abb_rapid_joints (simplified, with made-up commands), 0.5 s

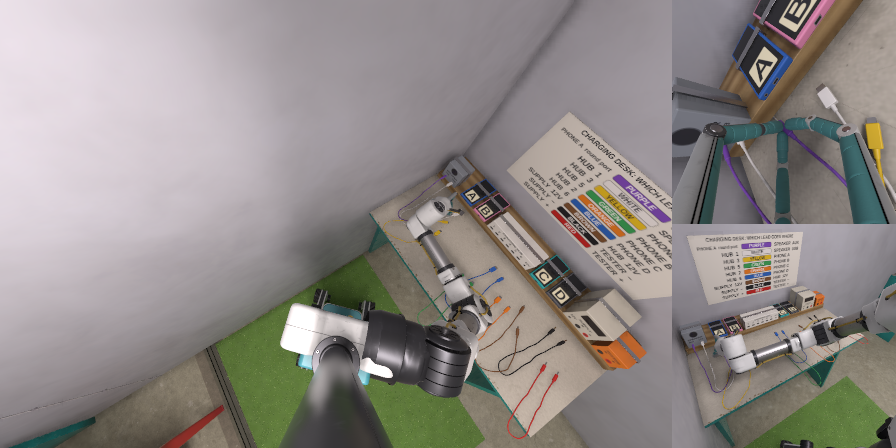R joints 24 34 -46 91 -8 -74 -98, 676 -356 41, 61 -43 -66, -54 38 -75, 5, tips 0 -8 198, 9 3 199, -9 3 199. Torso joints 488. Base. Camera 31 6 1142, 35 9 -93, 24 -97 0
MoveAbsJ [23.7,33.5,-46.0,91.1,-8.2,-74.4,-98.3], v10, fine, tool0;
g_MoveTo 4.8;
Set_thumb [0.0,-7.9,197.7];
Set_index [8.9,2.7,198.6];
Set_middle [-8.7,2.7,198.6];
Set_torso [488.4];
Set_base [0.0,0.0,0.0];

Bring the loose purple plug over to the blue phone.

MoveAbsJ [27.6,32.1,-44.4,90.0,-5.5,-80.1,-99.3], v60, fine, tool0;
g_MoveTo 0.0;
Set_index [5.3,3.3,197.4];
Set_middle [-5.0,2.3,197.5];
Set_base [0.0,0.1,0.0];
